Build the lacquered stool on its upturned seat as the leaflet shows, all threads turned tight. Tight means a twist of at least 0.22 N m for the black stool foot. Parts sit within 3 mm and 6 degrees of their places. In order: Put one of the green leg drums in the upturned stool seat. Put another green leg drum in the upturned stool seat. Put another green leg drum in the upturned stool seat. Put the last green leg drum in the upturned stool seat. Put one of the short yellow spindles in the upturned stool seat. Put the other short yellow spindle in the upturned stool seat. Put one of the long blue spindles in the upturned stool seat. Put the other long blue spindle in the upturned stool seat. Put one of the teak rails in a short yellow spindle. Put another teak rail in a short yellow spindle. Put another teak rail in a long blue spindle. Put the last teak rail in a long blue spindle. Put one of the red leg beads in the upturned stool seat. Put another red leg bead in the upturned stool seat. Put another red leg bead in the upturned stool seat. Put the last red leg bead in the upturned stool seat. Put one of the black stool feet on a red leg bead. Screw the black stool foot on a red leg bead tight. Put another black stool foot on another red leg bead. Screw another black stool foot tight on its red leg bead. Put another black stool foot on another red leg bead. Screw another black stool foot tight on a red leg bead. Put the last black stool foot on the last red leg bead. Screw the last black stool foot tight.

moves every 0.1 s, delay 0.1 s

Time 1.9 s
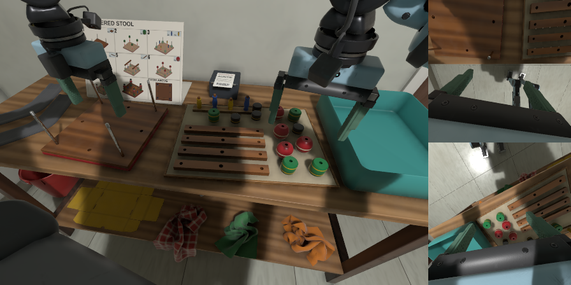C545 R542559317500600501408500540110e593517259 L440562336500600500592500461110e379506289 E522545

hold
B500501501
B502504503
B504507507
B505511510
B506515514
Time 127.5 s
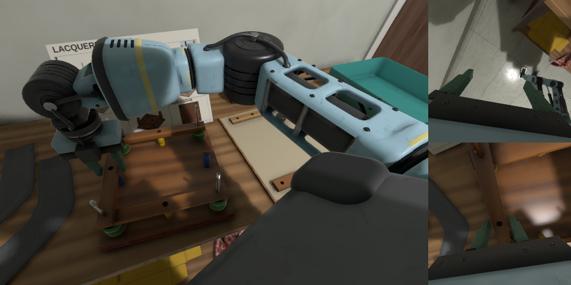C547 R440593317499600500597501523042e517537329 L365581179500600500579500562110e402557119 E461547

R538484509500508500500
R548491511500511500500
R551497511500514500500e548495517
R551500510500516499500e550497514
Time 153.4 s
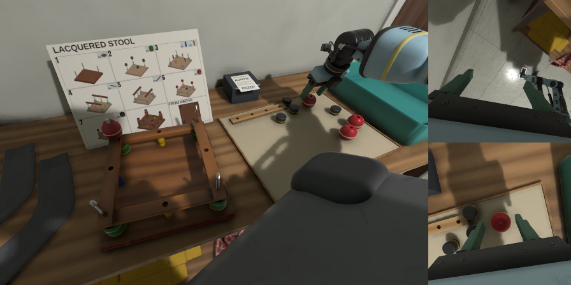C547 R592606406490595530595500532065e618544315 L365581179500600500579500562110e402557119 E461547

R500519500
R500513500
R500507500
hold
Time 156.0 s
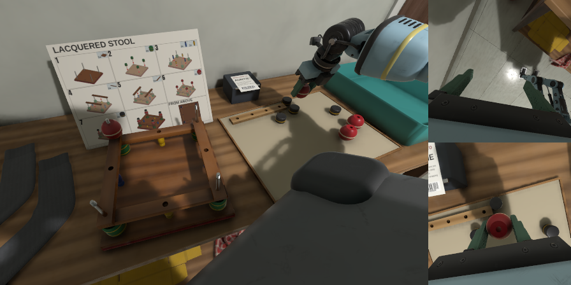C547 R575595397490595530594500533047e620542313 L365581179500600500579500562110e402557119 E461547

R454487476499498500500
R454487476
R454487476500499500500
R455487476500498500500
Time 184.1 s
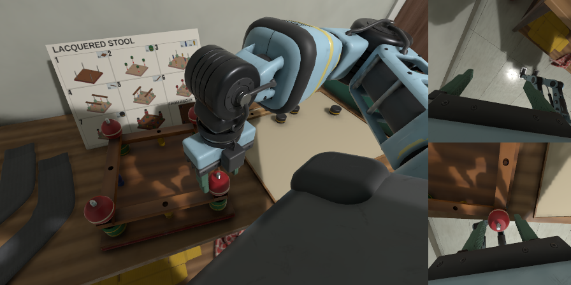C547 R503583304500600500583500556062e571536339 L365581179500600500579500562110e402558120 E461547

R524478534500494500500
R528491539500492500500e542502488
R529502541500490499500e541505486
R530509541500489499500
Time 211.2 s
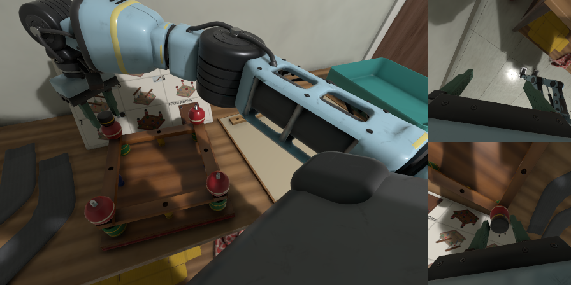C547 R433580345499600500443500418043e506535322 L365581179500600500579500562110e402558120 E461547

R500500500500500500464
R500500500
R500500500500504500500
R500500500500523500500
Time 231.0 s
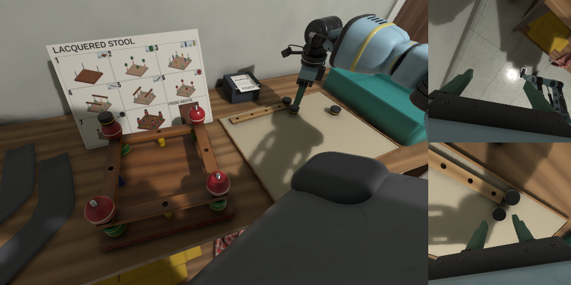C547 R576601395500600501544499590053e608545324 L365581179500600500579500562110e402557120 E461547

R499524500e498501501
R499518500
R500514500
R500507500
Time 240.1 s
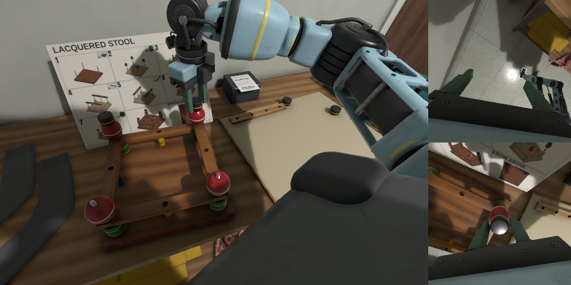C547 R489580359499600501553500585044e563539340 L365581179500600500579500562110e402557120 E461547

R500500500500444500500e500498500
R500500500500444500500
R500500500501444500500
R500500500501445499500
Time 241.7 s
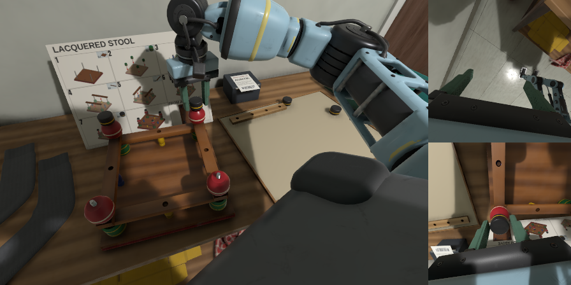C547 R489580359499600501410499457044e563539340 L365581179500600500579500562110e402557119 E461547

R500500500500500500460
hold
R500500500500513500500
R500500500500535500500e500498500
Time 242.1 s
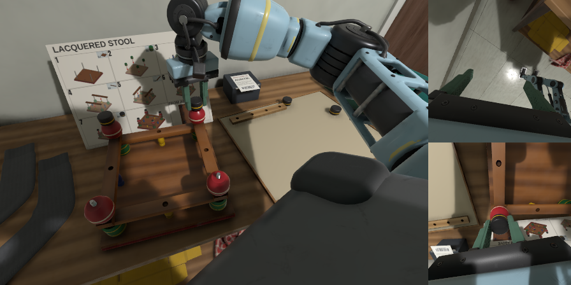C547 R489580359499600501409499458034e563539340 L365581179500600500579500562110e402557120 E461547

R500500500500550500500
R500500500500554500500
R500500500500555500500
R500500500500556501500e500497500
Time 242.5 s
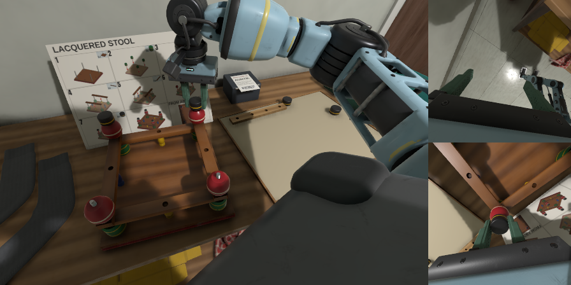C547 R489580359500600501408499539034e563539340 L365581179500600500579500562110e402557119 E461547

R500500500500556501500
R500500500500556501500
R500500500500556501500
R500499500500556501500
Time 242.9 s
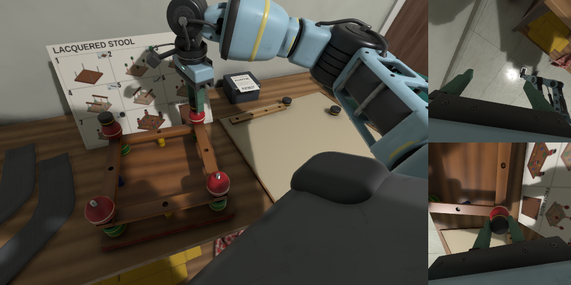C547 R489580359499600501458499591034e563539340 L365581179500600500579500562110e402558119 E461547

R500499500500556500500e500498500
R500499500500556500500
R500499500500556500500
R500499500500556500500
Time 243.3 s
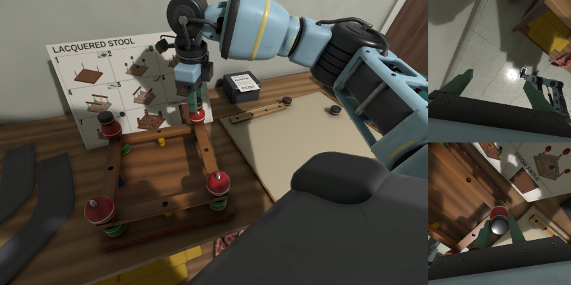C547 R489580359499600501539500592034e563539340 L365581179500600500579500562110e402557119 E461547

R500499500500555501500e501497500
R500499500500555501500
R500499500500556500500
R500499500500556500500
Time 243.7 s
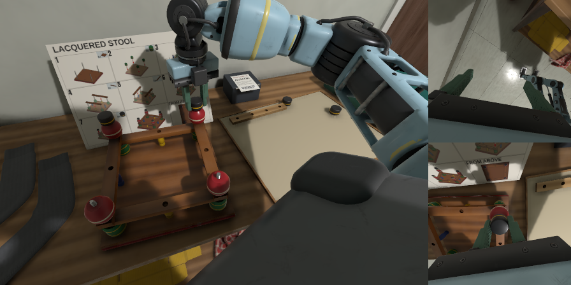C547 R489580359500600501597500523034e563538340 L365581179500600500579500562110e402557119 E461547

R500499500500556501500
R500499500500556501500
R500499500500555501500e500496500
R500499500500555501500
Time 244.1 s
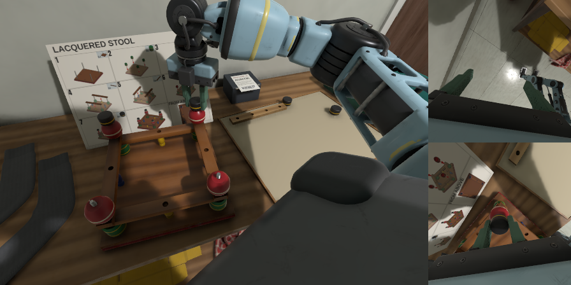C547 R489580359500600501588501453034e563539340 L365581179500600500579500562110e402557119 E461547

R500499500500542501500
R500499500500521501500
hold
hold
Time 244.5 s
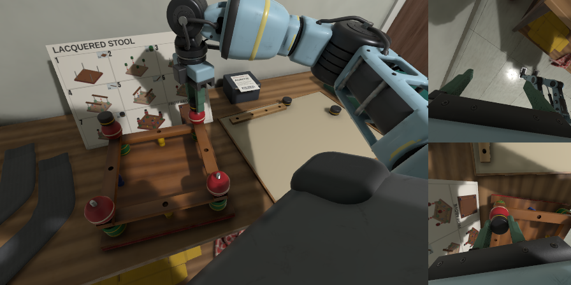C547 R489580359499600500555501417034e563538340 L365581179500600500579500562110e402557119 E461547

R500499500501500500500
hold
R500499500501500500510
hold
hold
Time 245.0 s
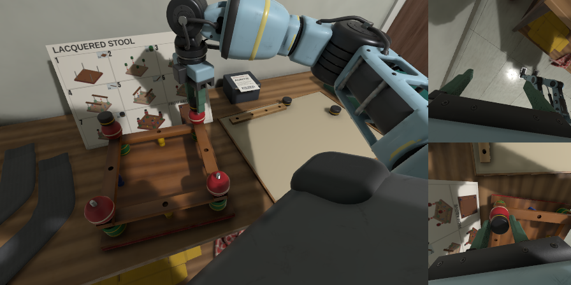C547 R488580359499600501555501417044e563538340 L365581179500600500579500562110e402557119 E461547

R500500500500500500500
R500500501500488500500
R500500500500466500500
R500501500500450500500
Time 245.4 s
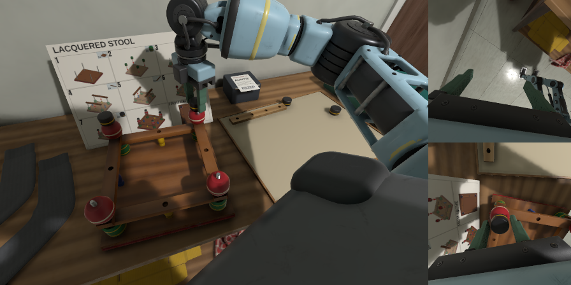C547 R488580359499600501566501425044e563538340 L365581179500600500579500562110e402557119 E461547

R500501500500444500500
R500500500500444500500
R500500500500445500500e500497500
R500500500501444500500
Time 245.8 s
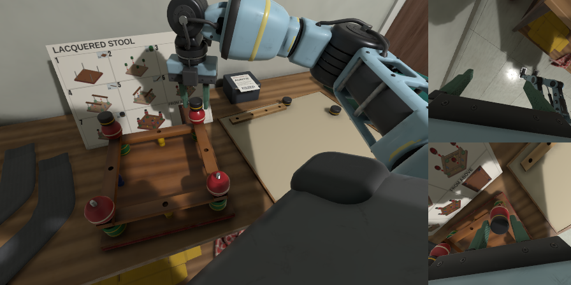C547 R488580359499600500600501497044e563539340 L365581179500600500579500562110e402557119 E461547

R500499500501445500500
R501500500500444499500
R500500500500444499500
R500500500500444500500
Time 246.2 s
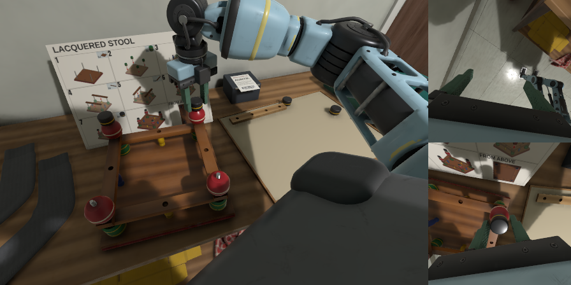C547 R489580359500600501561500579044e563539340 L365581179500600500579500562110e402557119 E461547

R500500500500444500500
R500500500500444500500e500498500
R500500500500445500500
R500500500500445500500
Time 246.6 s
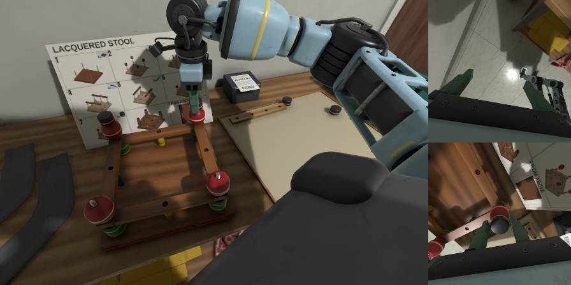C547 R489580359499600501483499599044e563539340 L365581179500600500579500562110e402557119 E461547

R500500500500444500500
R500500500501444500500
R500500500501444500500e500498500
R500500500500445499500
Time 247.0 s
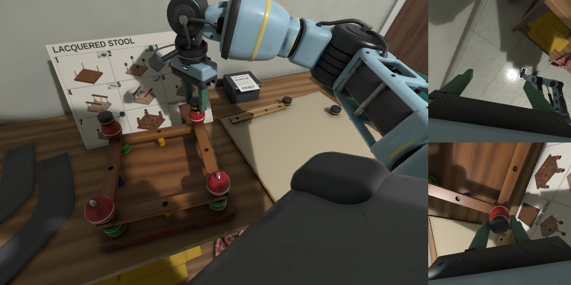C547 R489580359499600501421498562044e563539340 L365581179500600500579500562110e402557119 E461547

R500500500500445499500
R500501500500445500500
R500500500500445500500
R500499500500457500500
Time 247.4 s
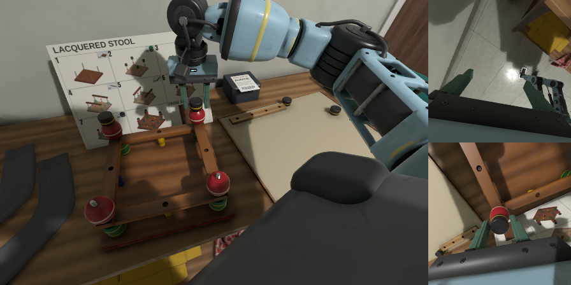C547 R489580359499600501404499473044e563540340 L365581179500600500579500562110e402557119 E461547

R500500500500480500500
hold
hold
R500500500500500500460
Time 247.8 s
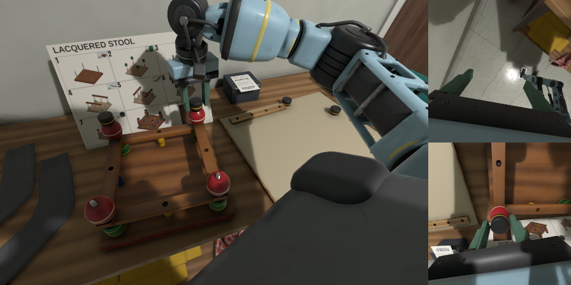C547 R489580359499600501410499457044e563540340 L365581179500600500579500562110e402557119 E461547

R500500500500500500460
R500500500500500500463
hold
R500500500500512500500
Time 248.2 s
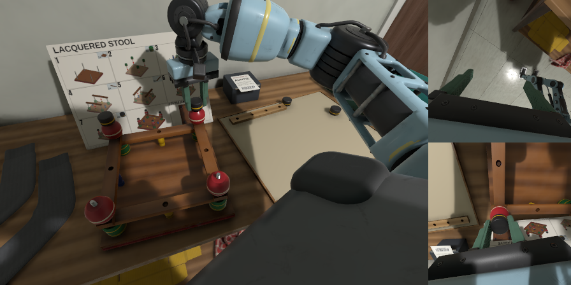C547 R489580359499600501410499457034e563540340 L365581179500600500579500562110e402557119 E461547

R500500500500534500500e500496500
R500500500500550500500
R500500500500555500500
R500500500499556500500
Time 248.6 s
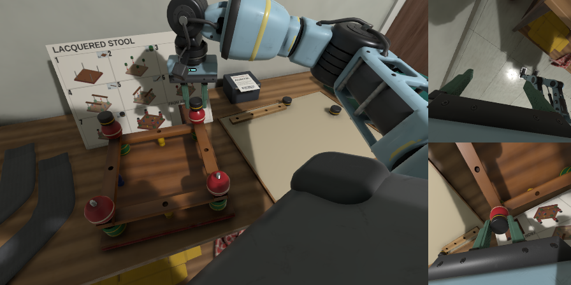C547 R489580359499600501402499519034e563539340 L365581179500600500579500562110e402557119 E461547

R500500500499556501500
R500499500500556500500
R500499500500556500500e499495500
R500499500500556501500
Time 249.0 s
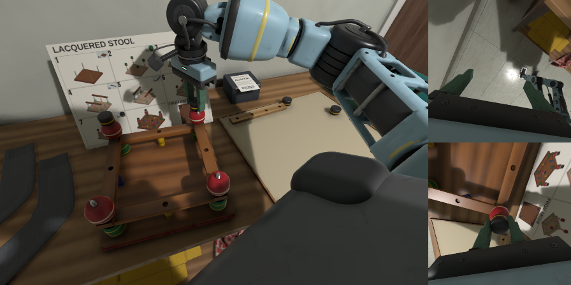C547 R489580359500600501440499580034e563539340 L365581179500600500579500562110e402557119 E461547

R500499500500555500500
R500499500500556500500
R500499500500556500500
R500499500500556501500
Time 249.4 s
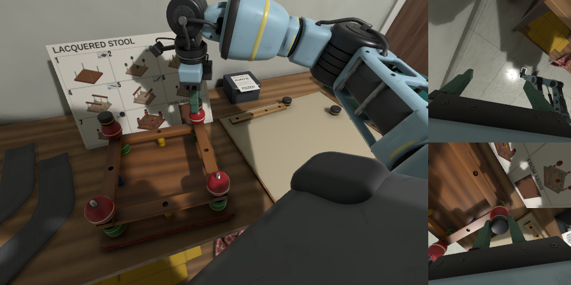C547 R489580359499600501519500598034e563539340 L365581179500600500579500562110e402557119 E461547

R500499500500555501500
R500499500500555500500e499496500
R500499500500556500500
R500499500500556500500
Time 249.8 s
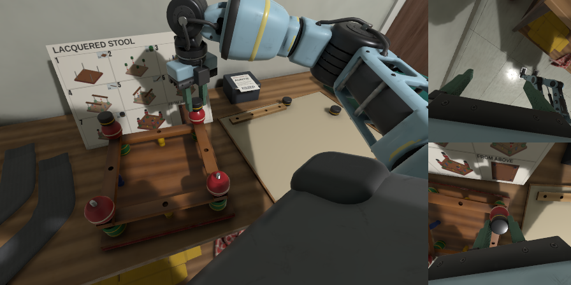C547 R489580359499600501585500552034e563539340 L365581179500600500579500562110e402557119 E461547

R500499500500556500500
R500499500500556501500
R500499500500556501500
R500499500500556501500e501497500
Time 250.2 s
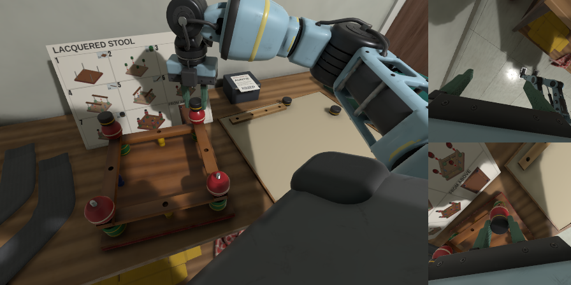C547 R489580359500600501593501462034e563539340 L365581179500600500579500562110e402557119 E461547

R500499500500555501500
R500499500500542501500
R500499500500520501500
hold
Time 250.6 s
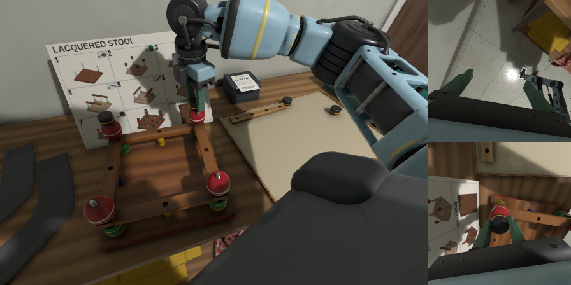C547 R489580359499600500557501418034e563538340 L365581179500600500579500562110e402557119 E461547

hold
R500499500501500500510
hold
hold
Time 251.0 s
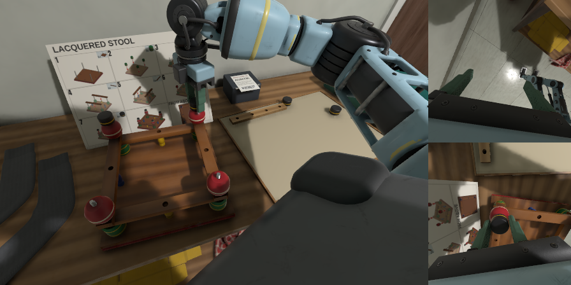C547 R489580359499600501555501417044e563538340 L365581179500600500579500562110e402557119 E461547

hold
R500500500500497500500
R500500500500477500500
R500500500500456500500
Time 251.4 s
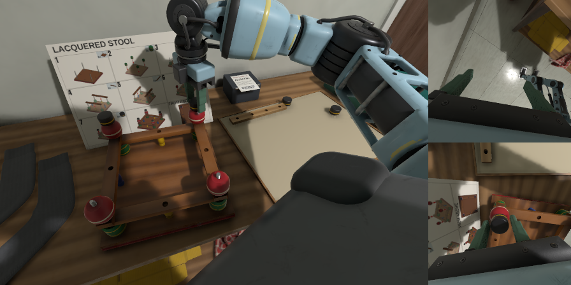C547 R489579359499600501561501420044e563538340 L365581179500600500579500562110e402557119 E461547

R500501500500447500500
R500500500500445499500e499498500
R500500500500445499500
R500500500500444500500
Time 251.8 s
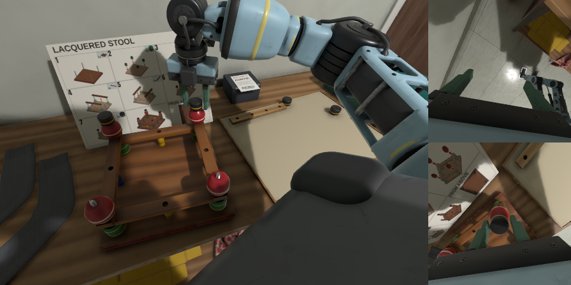C547 R488580359500600501600500497044e563538340 L365581179500600500579500562110e402557119 E461547

R500501500500444500500
R500500500500445500500
R500499500500444500500
R500500500500444500500e500497500
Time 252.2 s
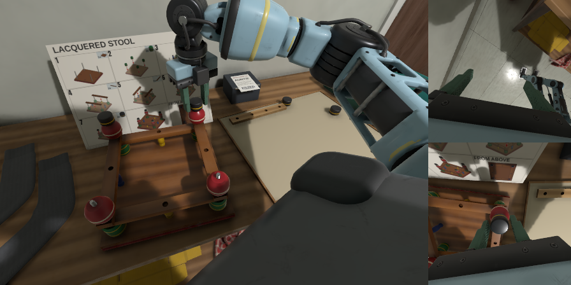C547 R489580359499600500577500564044e563539340 L365581179500600500579500562110e402557119 E461547

R500500500501444500500
R500500501501445500500
R500500500500445500500
R500500500500444500500
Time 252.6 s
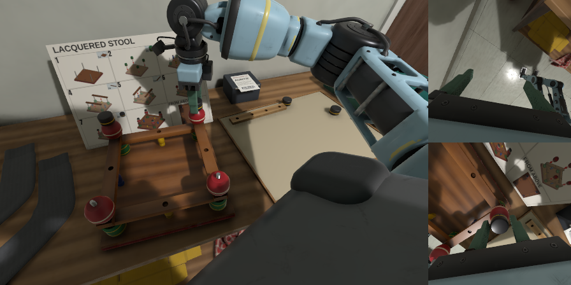C547 R489580359499600501493499600044e563539340 L365581179500600500579500562110e402557119 E461547

R500500500500444499500
R500500500500444499500
R500500500500445500500e501498500
R500500500500445500500
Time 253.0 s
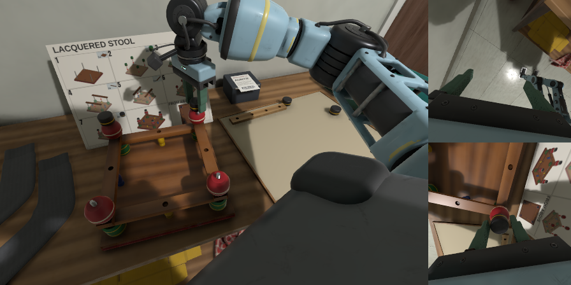C547 R489580359499600501428499570044e563539340 L365581179500600500579500562110e402557119 E461547

R500499500500444500500
R500500500500444500500
R500500500500445500500
R500500500501449499500
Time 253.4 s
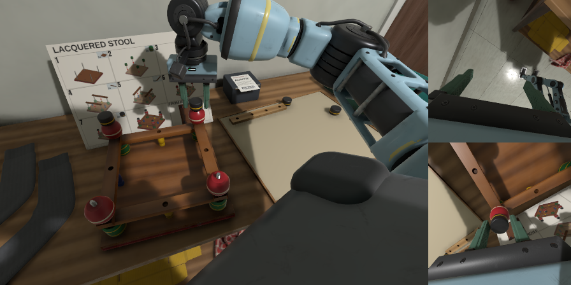C547 R489580359499600501400499494044e563539340 L365581179500600500579500562110e402557119 E461547

R500500500501468499500e499497500
R500500500500489500500
R500500500
R500500500500500500460
